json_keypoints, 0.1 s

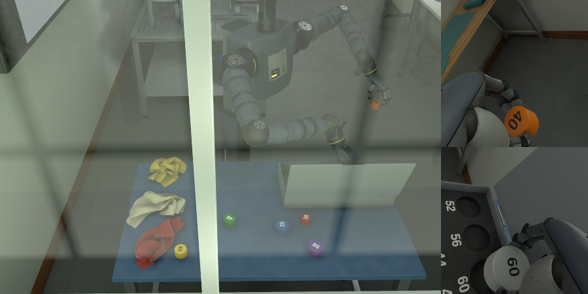R 562 -102 136, 0 0 -100, 100 -1 0, 52, tips 15 14 124, 24 81 125, 7 81 125, -10 43 56, -22 42 51. L 421 381 183, 0 0 -100, -99 -15 0, 33, tips 16 -23 124, 24 -71 125, 6 -71 125, -10 -43 56, -22 -42 51. Base. Camera 1127 -1390 1272, -56 57 -60, 72 69 -2
{"right": {"points": [561.9, -101.8, 255.6, 526.0, -102.1, 135.6, 597.9, -102.6, 135.6], "thumb": [15.0, 14.0, 124.3], "index": [23.9, 81.0, 125.5], "middle": [6.8, 80.7, 125.1], "ring": [-10.1, 43.4, 55.5], "little": [-22.0, 41.9, 50.6]}, "left": {"points": [420.1, 380.3, 302.8, 394.6, 376.7, 182.7, 446.6, 384.6, 182.9], "thumb": [15.5, -23.4, 124.2], "index": [24.1, -71.0, 125.5], "middle": [6.5, -71.0, 125.0], "ring": [-10.1, -43.3, 55.8], "little": [-21.8, -41.8, 51.1]}, "base": [0.0, 0.0, 0.000]}

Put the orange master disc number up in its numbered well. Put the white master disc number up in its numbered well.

{"right": {"points": [562.1, -101.8, 243.7, 533.3, -102.1, 123.7, 590.8, -102.4, 123.7], "thumb": [16.4, 35.8, 120.4], "index": [22.7, 68.7, 123.5], "middle": [6.7, 70.5, 123.0], "ring": [-10.4, 42.8, 55.7], "little": [-21.3, 41.1, 51.3]}, "left": {"points": [419.9, 380.4, 303.0, 401.7, 378.0, 182.9, 439.2, 383.7, 183.1], "thumb": [16.9, -43.4, 119.2], "index": [22.6, -59.9, 123.0], "middle": [6.1, -62.0, 122.4], "ring": [-10.4, -42.8, 56.0], "little": [-21.0, -41.0, 52.0]}}
